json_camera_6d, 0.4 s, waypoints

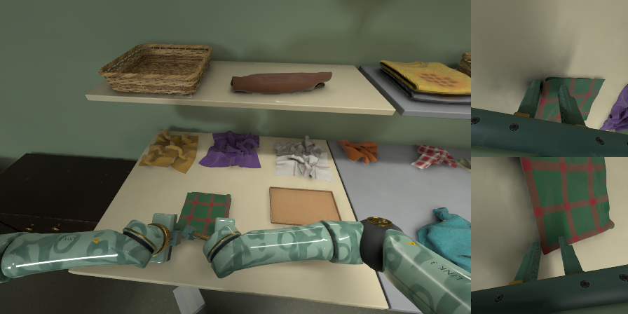R -44 237 548, -14 29 95, 8 -95 30, 30. L -182 230 559, 5 29 96, 8 -95 29, 30. Base. Head 6 46. Camera 1406, 0 -70 -72
{"right": {"position": [-0.044, 0.237, 0.548], "rotation": [-0.987, -0.113, -0.110, 0.076, -0.951, 0.299], "gripper": 0.030}, "left": {"position": [-0.182, 0.230, 0.559], "rotation": [-0.996, -0.065, 0.068, 0.082, -0.955, 0.286], "gripper": 0.030}, "base": [0.000, 0.000, 0.000], "head": [0.098, 0.800]}

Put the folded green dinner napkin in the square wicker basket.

{"right": {"position": [-0.044, 0.222, 0.535], "rotation": [-0.985, -0.133, -0.109, 0.082, -0.919, 0.385], "gripper": 0.035}, "left": {"position": [-0.181, 0.215, 0.545], "rotation": [-0.996, -0.064, 0.068, 0.085, -0.923, 0.376], "gripper": 0.033}, "base": [0.000, 0.000, 0.000], "head": [0.098, 0.801]}
